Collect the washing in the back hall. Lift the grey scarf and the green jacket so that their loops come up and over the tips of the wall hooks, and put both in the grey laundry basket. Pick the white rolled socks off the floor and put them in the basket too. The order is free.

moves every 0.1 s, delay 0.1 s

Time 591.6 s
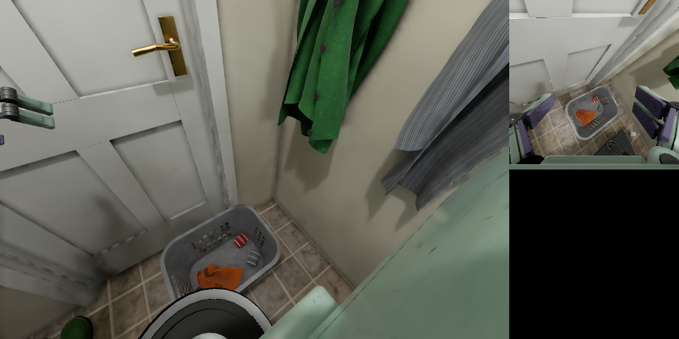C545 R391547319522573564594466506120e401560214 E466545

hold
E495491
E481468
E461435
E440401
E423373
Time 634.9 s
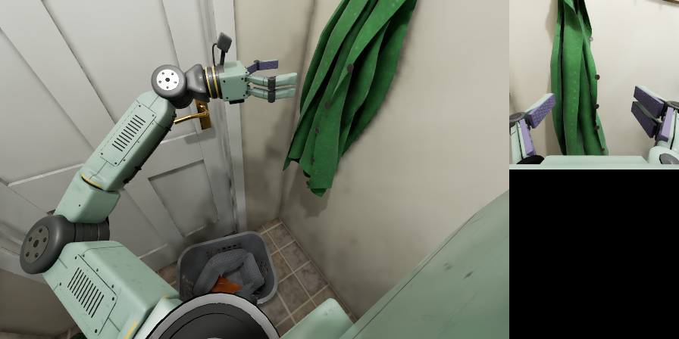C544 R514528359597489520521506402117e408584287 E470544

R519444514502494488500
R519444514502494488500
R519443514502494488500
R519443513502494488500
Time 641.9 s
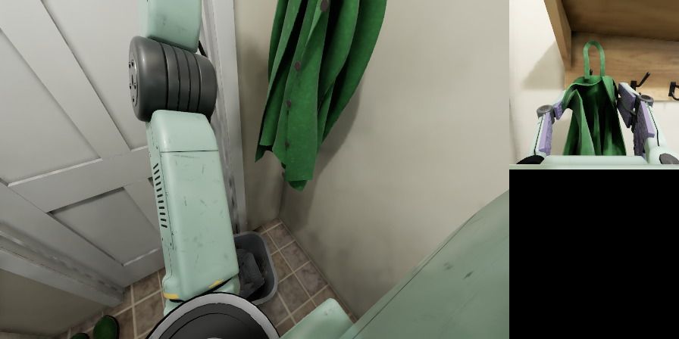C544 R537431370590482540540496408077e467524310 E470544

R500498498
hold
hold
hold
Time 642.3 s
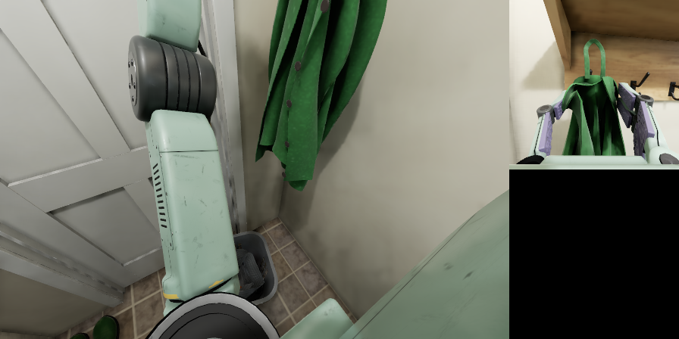C544 R537431370590482540540496408077e467524310 E470544

R495511496
R489524493501501501500
R480538492501502501500
R477545490500503501490
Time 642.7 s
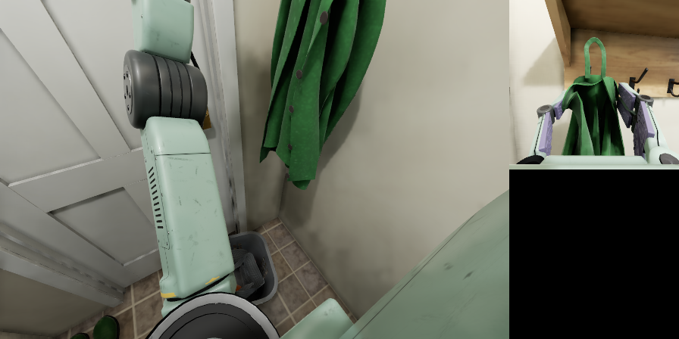C544 R535437369590482539540497408077e458533314 E470544

R476550487500503501500e461553511
R476549487501503501500e468552508
R477549488501503502500
R477549488500503502500
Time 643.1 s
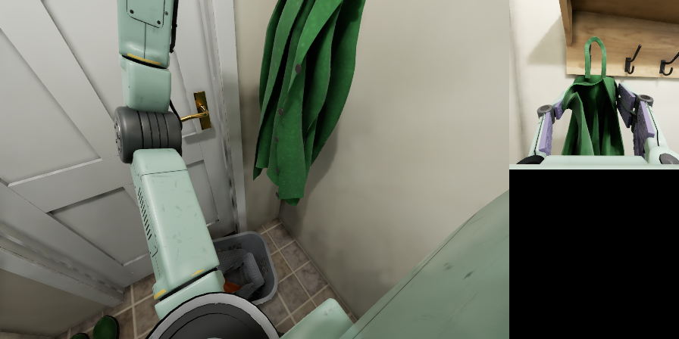C544 R525458364591482537537497407077e442555317 E470544

R476548488500503501500
R475550488501503501500
R476549489501504501500e484551495
R477549488
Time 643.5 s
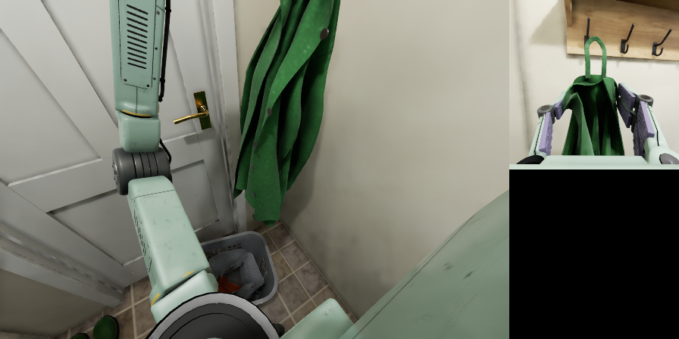C544 R515478359592482534534498406077e433576315 E470544

R477549488500503502500
R476549488500503502500
R476550488501503502500e494551486
R477550488501503501500e498552485
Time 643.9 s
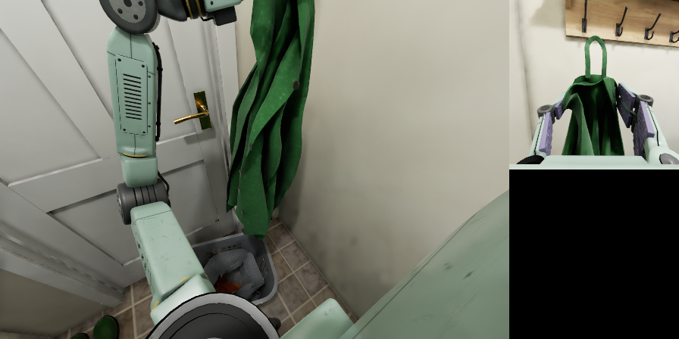C544 R505499355594483531531498405077e428597309 E470544

R477548489500503501500
R476550488500503502500
R476550488500503502500
R477549489501503501500
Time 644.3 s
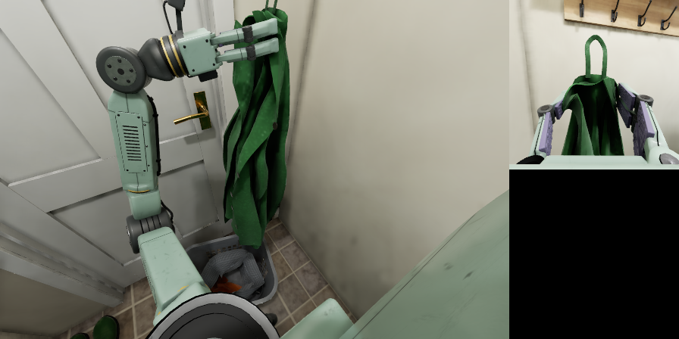C544 R496520350595484528528499404077e428617300 E470544

R477549489501503501500
R477548490500502502500
R478549491500502503500
R478550492500501503500e512533477
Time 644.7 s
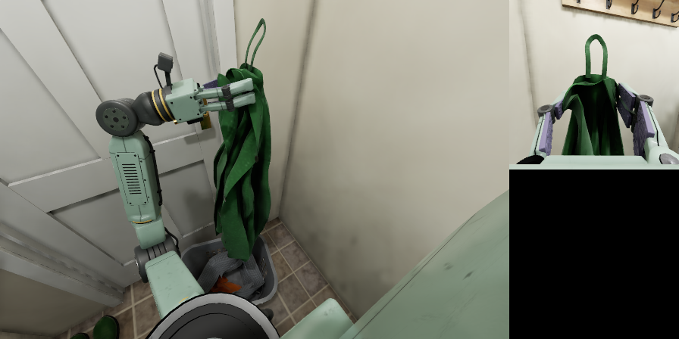C544 R487538346595484526526500403077e430630292 E470544

R478551494499501503500
R479549496499500504500
R484540498499500504500
R488529498499499504500
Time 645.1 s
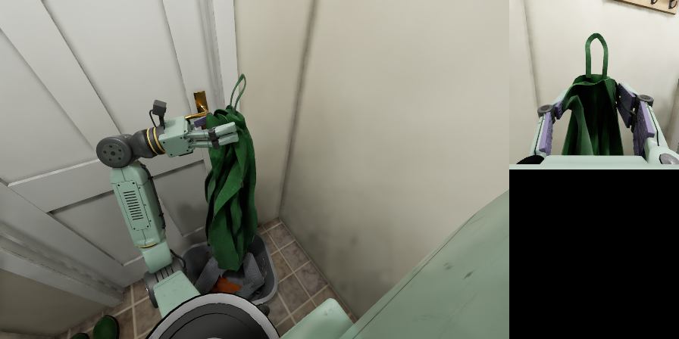C544 R477561343596488525525500403077e436645280 E470544

R494514499
hold
R501499500
hold
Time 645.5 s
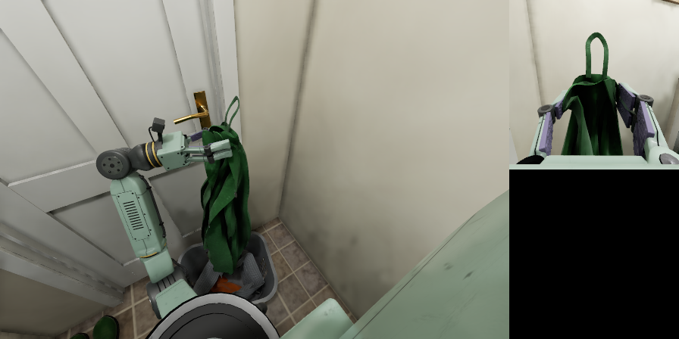C544 R475567343596491526526499403077e437646279 E470544

R499501499
R495510499500500501500
R490523499499499502500
R485537499499499503500
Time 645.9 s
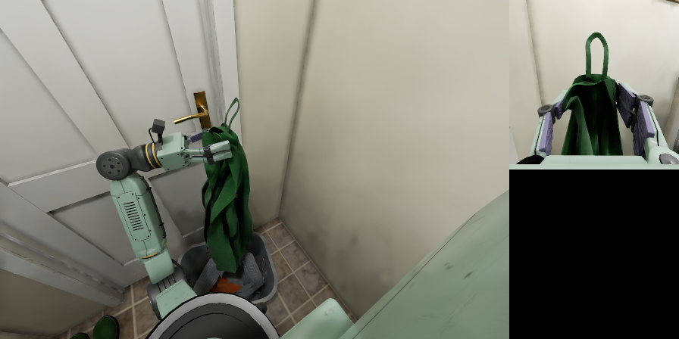C544 R473571343596491526526499404077e438649277 E470544

R481547498499499504500
R479550498499499505500
R479552498498499506500
R481551499498499505500
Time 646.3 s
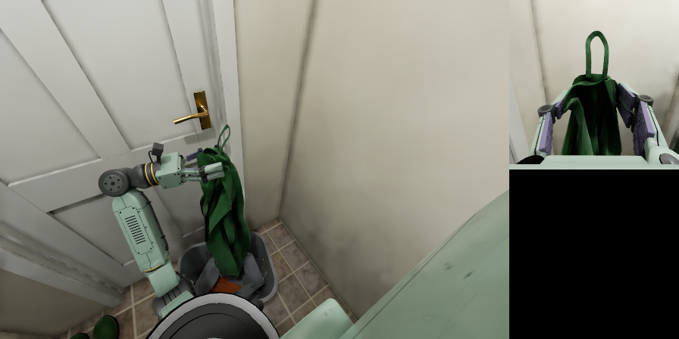C544 R465590343596496528528499404076e443655269 E470544

R483550499499499505500
R487550501500499505500
R491548502500499506500
R495545503501500506490
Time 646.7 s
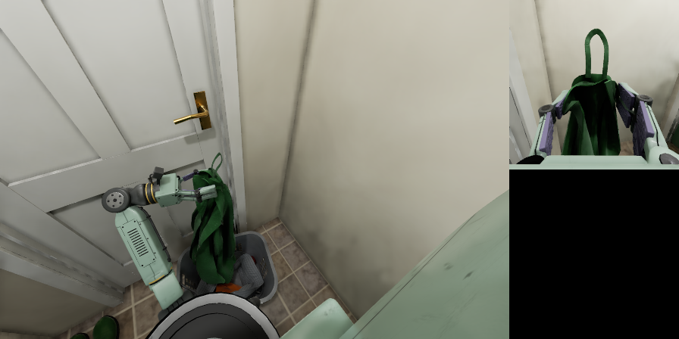C544 R459611343596502529529500404076e448659264 E470544

R497544504501501506500
R498544505501501506500
R498546504501501507500e502504492
R496546502502502509500e494501488
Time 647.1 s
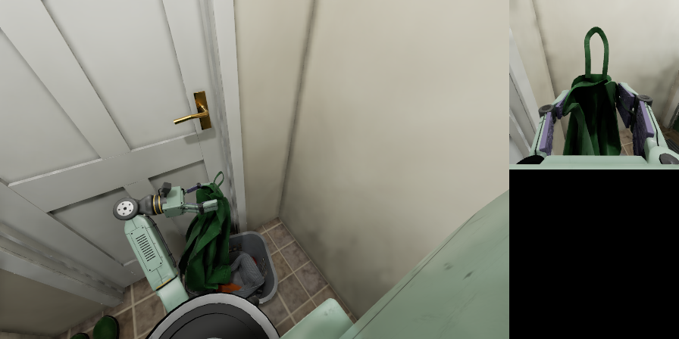C544 R458630344595510528528503404075e450661262 E470544

R494545500501502512500e487497486
R491544496500503516500e483494486
R489541493499504518500e480493487
R489537491498505520500e479491487
